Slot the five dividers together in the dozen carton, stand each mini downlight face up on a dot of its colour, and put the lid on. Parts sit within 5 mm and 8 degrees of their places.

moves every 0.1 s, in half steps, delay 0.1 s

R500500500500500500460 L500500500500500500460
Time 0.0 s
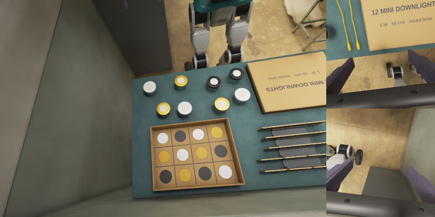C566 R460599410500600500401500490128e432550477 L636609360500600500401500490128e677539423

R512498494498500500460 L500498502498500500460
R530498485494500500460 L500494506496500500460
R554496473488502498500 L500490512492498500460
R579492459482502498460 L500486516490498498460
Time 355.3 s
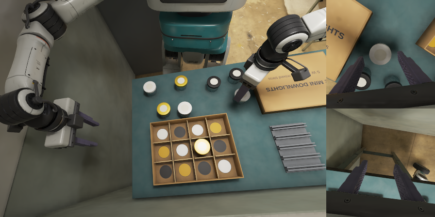C566 R416625279500600500491500600063e398566351 L556637319500600500429500429080e628551329

L526416474e523480536
L528406472e519484532
L528412474e512486524
L524426476
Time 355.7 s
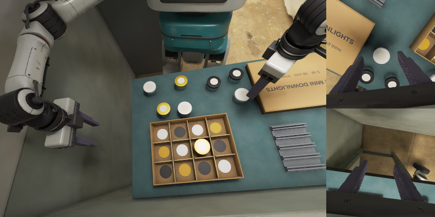C566 R416625279500600500491500600063e398566351 L561619313500600500429500429080e633547337

L518444482
L512464488
L506482494
hold
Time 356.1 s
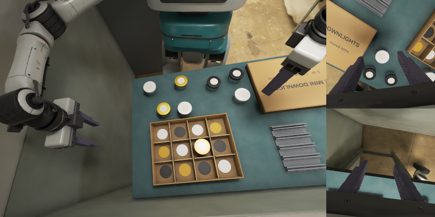C566 R416625279500600500491500600063e398566351 L565606309500600500429500429080e634546339

L500500500
hold
L500504502
L494516506
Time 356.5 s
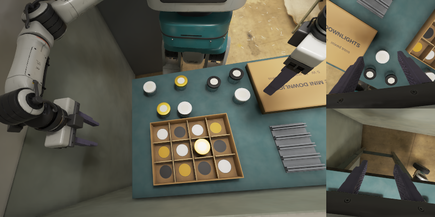C566 R416625279500600500491500600063e398566352 L565606309500600500429500429080e634545339

L488532512
L480552520
L472570526e490504482
L469586531e484504474
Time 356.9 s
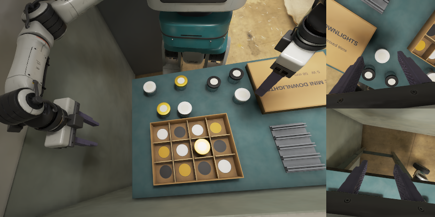C566 R416625279500600500491500600063e398566352 L562615313501600500429500429080e633546338

L469592533e479510468
L474586528e481514468
L480572520500498502500
L488554510
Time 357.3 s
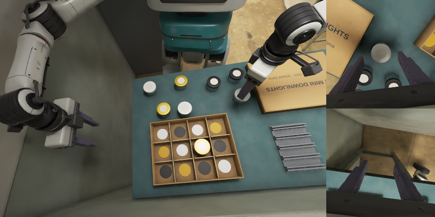C566 R416625279500600500491500600063e398566352 L556634319501600500429500429080e629548331

L494540504
L498520502
L500506500
hold
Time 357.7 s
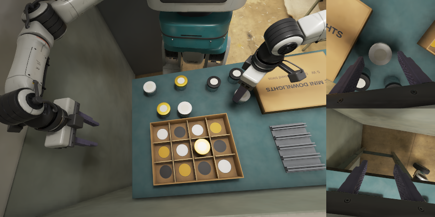C566 R416625279500600500491500600063e398566351 L555641320500600500430500429080e626551327

hold
L506484496
L510466490
L516446484
L522430478
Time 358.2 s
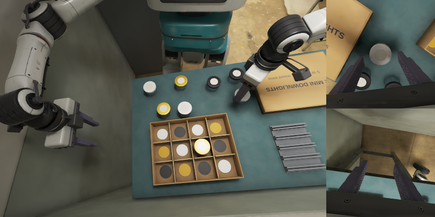C566 R416625279500600500491500600063e398566351 L556637319500600500430500429080e628551329

L528414474e521482536
L530406471e517478534
L526412474
L524426478
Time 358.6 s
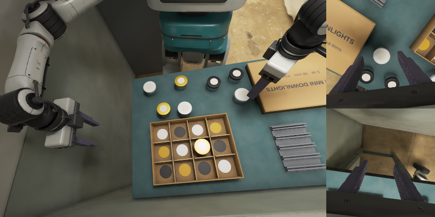C566 R416625279500600500491500600063e398566351 L562619313499600500430500429080e633547337

L518444482
L512464488
L506482494
hold
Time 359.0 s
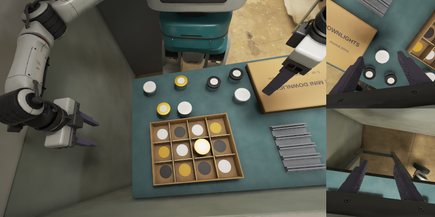C566 R416625279500600500491500600063e398566351 L565606310499600500430500429080e634546340

hold
hold
L494516506
L486534512
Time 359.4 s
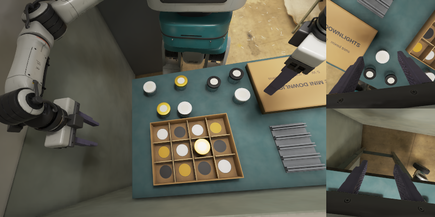C566 R416625279500600500491500600063e398566351 L566606309500600500430500429080e634545340

L480554520
L472570526e490502482
L469584531e482502474
L469592533e477508466
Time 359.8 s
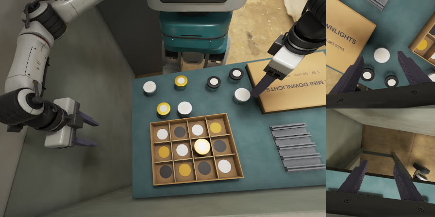C566 R416625279500600500491500600063e398566351 L561619314500600500430500429080e633546337

L474586526
L480574520
L488556512
L494538506
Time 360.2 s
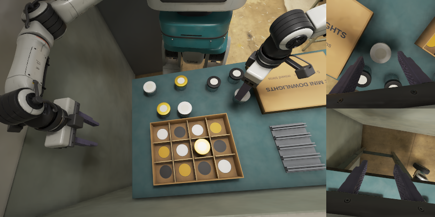C566 R416625279500600500491500600063e398566351 L555637320500600500430501429080e627549329

L498520500
hold
hold
hold
hold
